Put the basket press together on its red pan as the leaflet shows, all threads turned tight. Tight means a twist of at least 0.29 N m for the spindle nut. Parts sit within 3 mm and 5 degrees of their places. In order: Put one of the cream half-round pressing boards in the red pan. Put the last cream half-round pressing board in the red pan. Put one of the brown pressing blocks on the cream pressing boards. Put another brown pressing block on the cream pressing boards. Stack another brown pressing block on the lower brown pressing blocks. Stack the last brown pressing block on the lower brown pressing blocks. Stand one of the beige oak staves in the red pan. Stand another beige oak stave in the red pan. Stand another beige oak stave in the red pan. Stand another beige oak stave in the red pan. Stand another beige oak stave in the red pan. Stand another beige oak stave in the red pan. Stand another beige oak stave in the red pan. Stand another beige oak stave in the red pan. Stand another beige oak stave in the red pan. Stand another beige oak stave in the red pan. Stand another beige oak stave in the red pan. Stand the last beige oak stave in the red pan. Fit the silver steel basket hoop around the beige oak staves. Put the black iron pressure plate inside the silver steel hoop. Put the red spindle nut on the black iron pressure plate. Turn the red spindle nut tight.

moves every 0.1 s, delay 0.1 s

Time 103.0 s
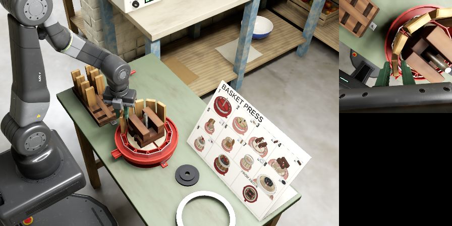C548 R453763481500600500598500482022e405628460

R500491500
R498481502500501500508
R490475509500505500500
R482475520500510500500
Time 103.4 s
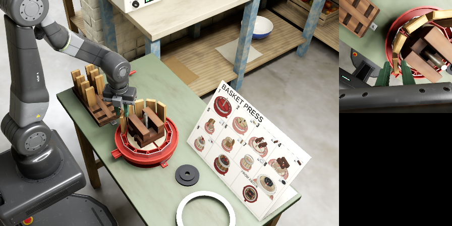C548 R452758482500600500598500481022e399626456

R472484532500516501500
R465496540500521501500
R462505543500523501500
R461511544500523500500
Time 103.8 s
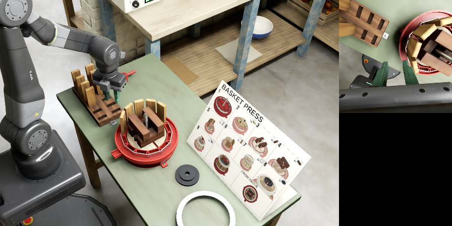C548 R439753497501600500590500456030e393625457

R462514544500522500500
R462515543500522501500
R465515539501520501500
R470515534501518501500
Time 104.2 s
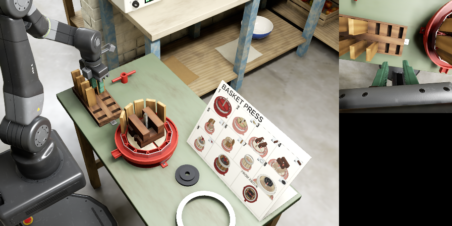C548 R423759516501600499571499429030e390628469

R479514524501513501500
R487512515501508501500
R494507506501504500500
hold
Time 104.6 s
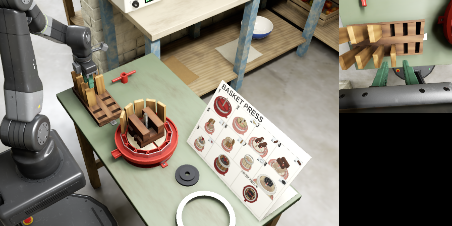C548 R415764525500600500558500418030e389631477

R500500499
hold
hold
R500504499
R500509499500500501500
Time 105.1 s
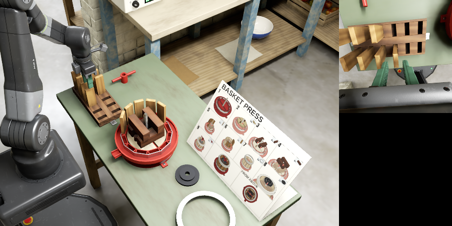C548 R415764525500600500557500418030e389631478

R500514499
R500516499
R500515498
R500511498
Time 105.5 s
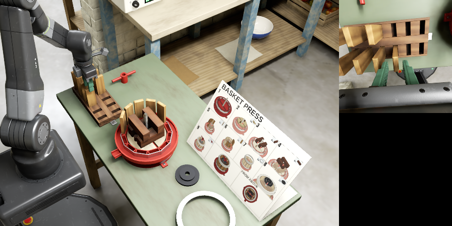C548 R415771525499600500557500418030e391634484

R500506499
hold
hold
R500499499500500500470
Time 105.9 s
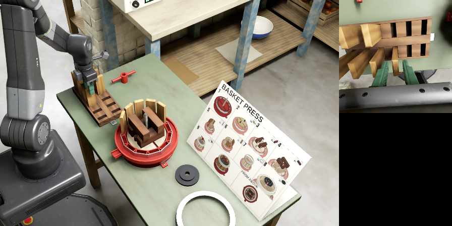C548 R415773525499600500557500418030e391634485

hold
hold
hold
hold
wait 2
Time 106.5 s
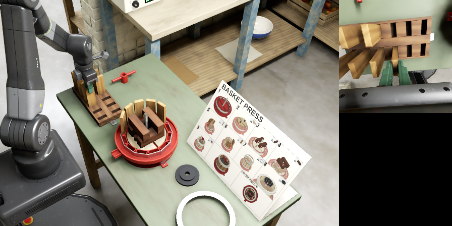C548 R414773525499600500557500418011e391634485

hold
R500492499
R500483499
R500472499
R501467495500498500500
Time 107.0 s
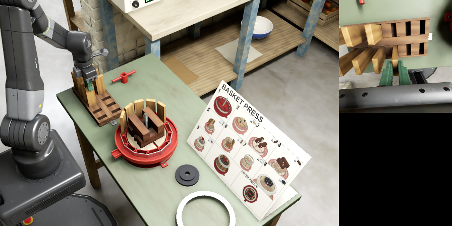C548 R415766525499600500557500418011e390631479

R508469477500487500500
R516476457500474500500
R520482445500468500500
R521486442500466499500
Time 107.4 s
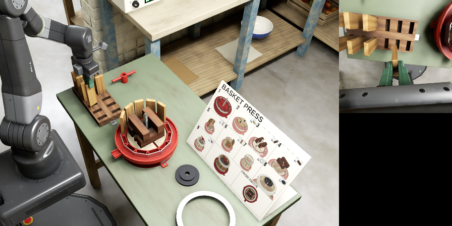C548 R420755510499600500580501441011e388626460

R521489442500464499500
R522490442499464499500
R524491442499464499500
R526492443499464499500
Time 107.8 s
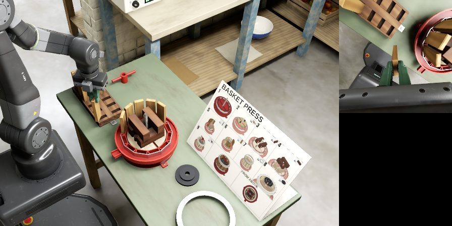C548 R430751485500600501600500490011e384623443

R532494448499466499500
R538498457499469500500
R541504478499480500500
R540510499499492499500
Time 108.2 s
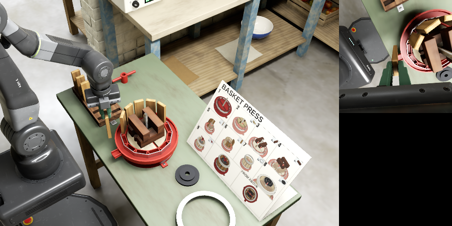C548 R445750467499600501595501532011e387624443

R530513507
R517512506
R507507503
hold
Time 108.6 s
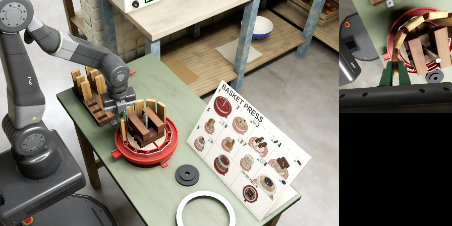C548 R454755470500600500594500534011e397625450

hold
hold
R499502500
R499504500
R499506500
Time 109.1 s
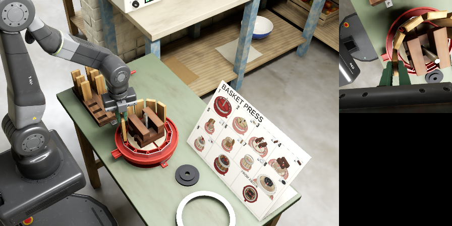C548 R454755470500600500594500534011e398625450

R499508500
R500509500
R500510500
R499510500
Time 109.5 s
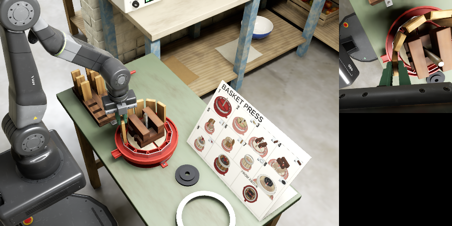C548 R454759470500600500594500534011e402626453

R499509500
R500507500
R500505500500500500511
R500503500
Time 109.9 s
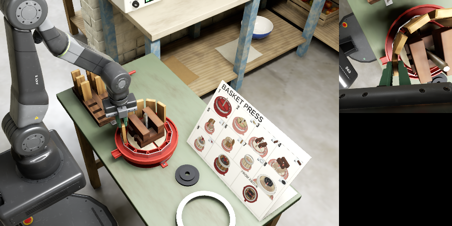C548 R453763470500600500594500534011e405627455

hold
hold
hold
hold
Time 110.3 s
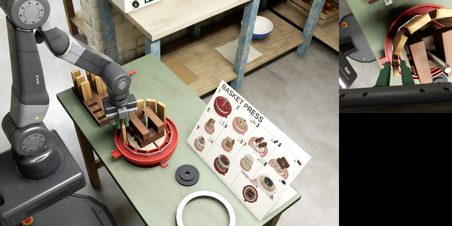C548 R454763470500600500594500534022e405627455

hold
hold
hold
hold
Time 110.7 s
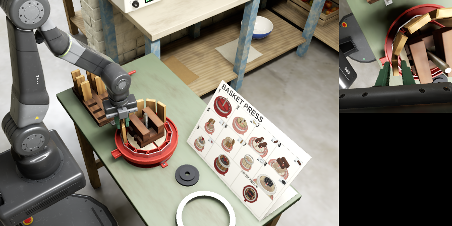C548 R454763470500600500594500534022e405627455

hold
R499489500
R498479503500501500508
R492473515500508500500
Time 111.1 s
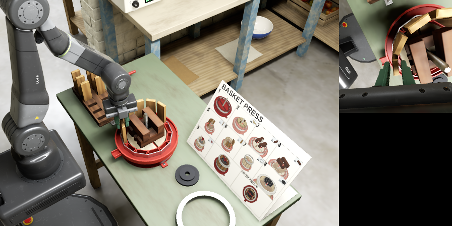C548 R453760470500600500594500534022e401626453

R486474530500516500500
R480483545500523500500
R476495555500527500500
R475505559500529501500
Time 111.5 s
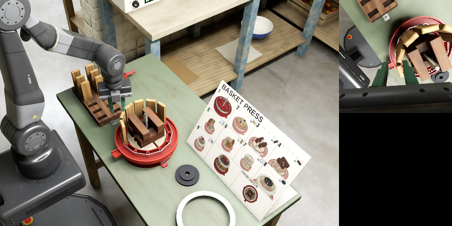C548 R447751485501600499600499507030e394625453

R474509559500530501500
R474511559501531500500
R474512559501530500500
R475512558501530501500
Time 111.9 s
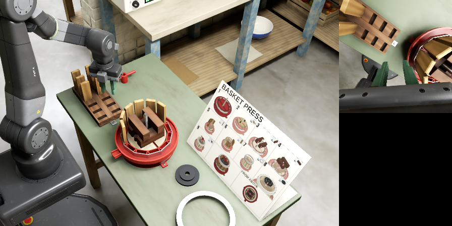C548 R436755511501600499593499463030e395628467

R475512557501530501500
R476513554501528500500
R479514549501525500500
R485513536501519500500
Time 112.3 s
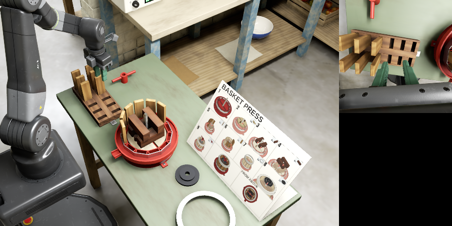C548 R425760535500600499569499428030e393634484

R490512522501512500500
R495507509
R499502502501501501500
hold
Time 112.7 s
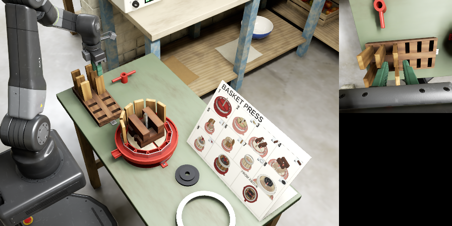C548 R422764544500600500558499418030e393636489

hold
R500504499
R500509498500501500500
R501514498
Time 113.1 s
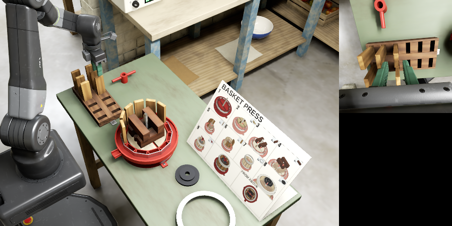C548 R422766544500600500558500418030e393637491

R501516499
R500515499
R500511499
R500505498
